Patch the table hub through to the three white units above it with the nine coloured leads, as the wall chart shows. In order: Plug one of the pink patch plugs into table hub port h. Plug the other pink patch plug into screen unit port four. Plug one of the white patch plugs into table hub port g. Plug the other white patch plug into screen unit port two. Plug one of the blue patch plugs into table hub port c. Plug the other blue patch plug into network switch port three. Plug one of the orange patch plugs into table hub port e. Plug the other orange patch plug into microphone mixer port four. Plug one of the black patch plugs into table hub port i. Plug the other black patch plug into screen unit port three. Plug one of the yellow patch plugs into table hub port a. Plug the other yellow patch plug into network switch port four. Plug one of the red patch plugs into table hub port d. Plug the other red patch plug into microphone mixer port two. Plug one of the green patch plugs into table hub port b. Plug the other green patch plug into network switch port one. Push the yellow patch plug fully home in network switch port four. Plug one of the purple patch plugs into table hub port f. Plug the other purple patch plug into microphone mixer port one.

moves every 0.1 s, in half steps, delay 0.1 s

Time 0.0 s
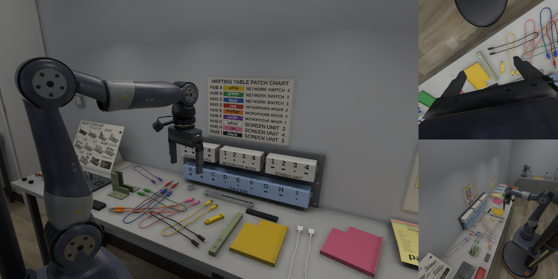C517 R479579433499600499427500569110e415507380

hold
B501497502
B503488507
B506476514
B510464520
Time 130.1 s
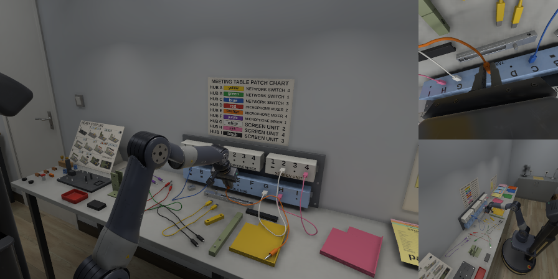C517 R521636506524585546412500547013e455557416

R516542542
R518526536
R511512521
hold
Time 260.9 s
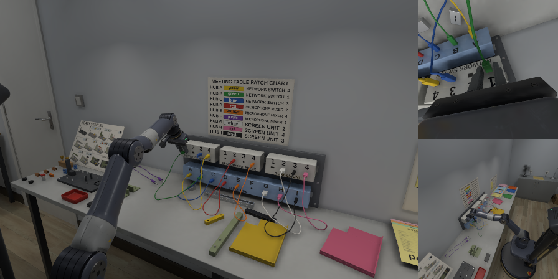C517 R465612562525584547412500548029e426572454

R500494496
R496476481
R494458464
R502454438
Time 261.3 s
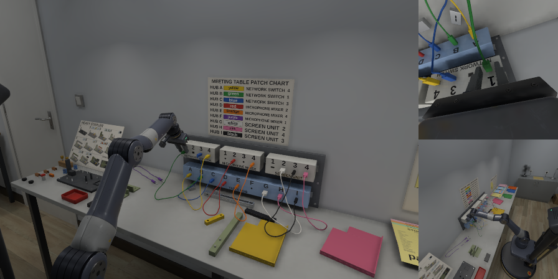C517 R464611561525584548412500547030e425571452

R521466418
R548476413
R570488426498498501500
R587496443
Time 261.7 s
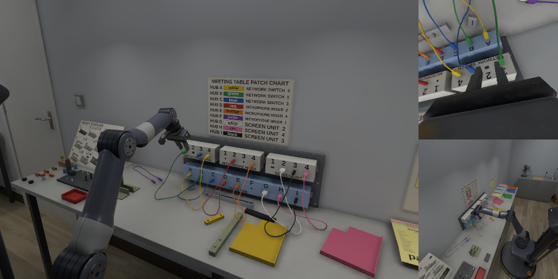C517 R471603543525584548412500547030e426558436

R593500460
R584504480
R565506491
R536502497
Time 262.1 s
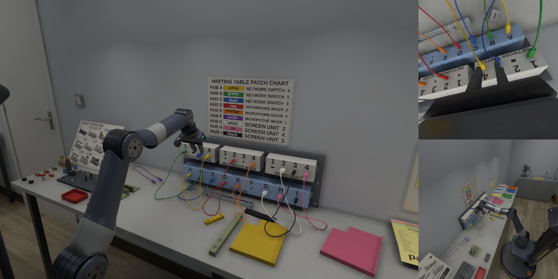C517 R487603536524585548412499547030e432560435

hold
R499498498
hold
R501500502
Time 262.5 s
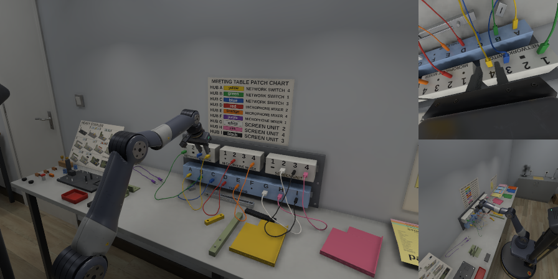C517 R492604536525585548412499547030e434561436

R505510513497500499500
R511524526
R511528526
R511524519
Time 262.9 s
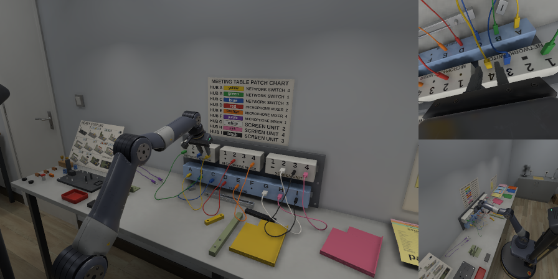C517 R494607540525585546412500547030e436564440

R508522514
R506520510
R503512505
hold
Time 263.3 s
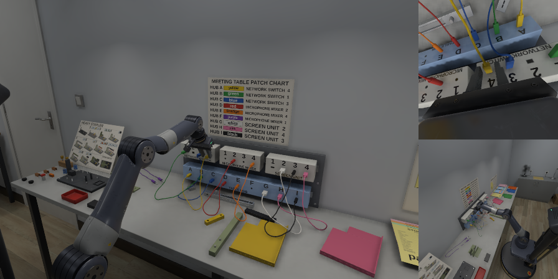C517 R495612544525585546412500547030e438568443

hold
R501498497500500500470
R501498497
hold
hold
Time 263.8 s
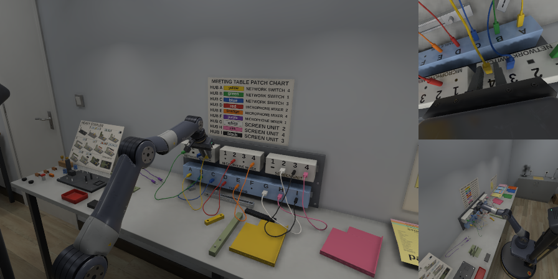C517 R496612544525585546412500547020e438568444

hold
hold
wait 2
R500498504
R503498510
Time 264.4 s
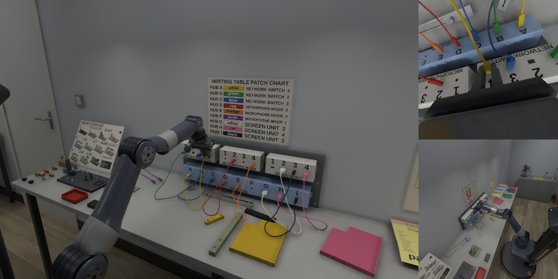C517 R496612543525585546412500547015e438568443

R507498515
R510498520
hold
R510498520
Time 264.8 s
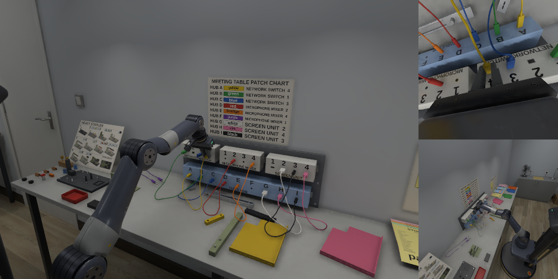C517 R496612544523587544412500547015e439571445

hold
hold
R503498510
R498498501
R497498499
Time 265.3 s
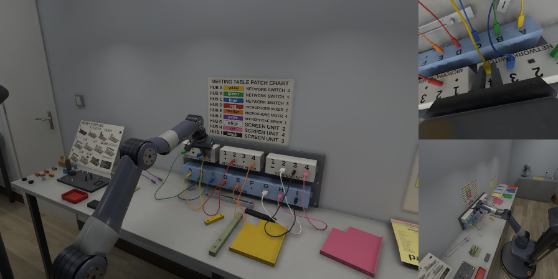C517 R496612544524586545412500547015e439569444

R497498499
hold
hold
R500498504
R503500510
